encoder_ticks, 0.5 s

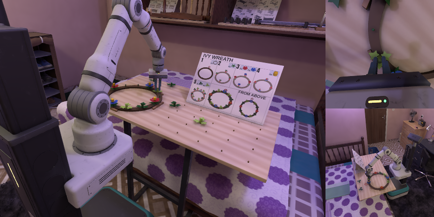R joints -9 35 97 0 47 -29, 617 84 55, 1 0 -100, -60 80 0, 12. Torso joints 375. Base. Camera -304 -523 506, 75 46 -47, 54 -84 4
1950,2449,3151,2048,2587,1722,12,375,0,0,2048

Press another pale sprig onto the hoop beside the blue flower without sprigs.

1950,2450,3151,2048,2587,1722,26,375,0,0,2048
